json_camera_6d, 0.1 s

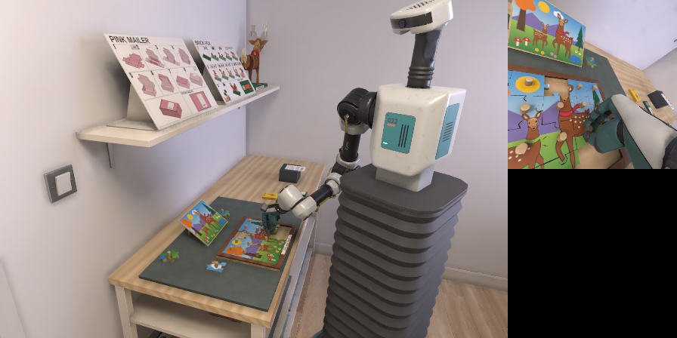R 66 251 1303, 0 93 38, -52 -32 79, 4, tips 15 36 124, 24 55 126, 6 55 125, -10 42 59, -22 40 54. Base. Camera 742, 1 -93 -36
{"arm": {"position": [0.066, 0.251, 1.303], "rotation": [-0.855, 0.195, -0.480, -0.518, -0.321, 0.793], "gripper": 0.004, "thumb": [0.015, 0.036, 0.124], "index": [0.024, 0.055, 0.126], "middle": [0.006, 0.055, 0.125], "ring": [-0.010, 0.042, 0.059], "little": [-0.022, 0.040, 0.054]}, "base": [0.000, 0.000, 0.000]}

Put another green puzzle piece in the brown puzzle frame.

{"arm": {"position": [0.066, 0.252, 1.303], "rotation": [-0.856, 0.196, -0.479, -0.518, -0.321, 0.793], "gripper": 0.004, "thumb": [0.015, 0.035, 0.124], "index": [0.024, 0.056, 0.126], "middle": [0.006, 0.056, 0.125], "ring": [-0.010, 0.041, 0.059], "little": [-0.021, 0.040, 0.055]}, "base": [0.000, 0.000, 0.000]}
